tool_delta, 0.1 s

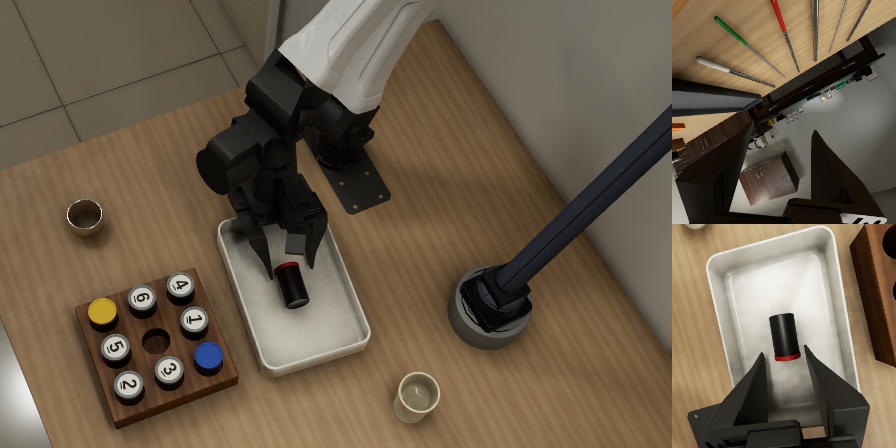R 82 1095 521, 13 92 -36, -94 0 -34, 51. L 165 1013 53, -80 46 -38, 4 -59 -81, 75. Camera 1125, 11 88 47, 99 -13 0

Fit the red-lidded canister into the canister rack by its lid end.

R498502506499500500500
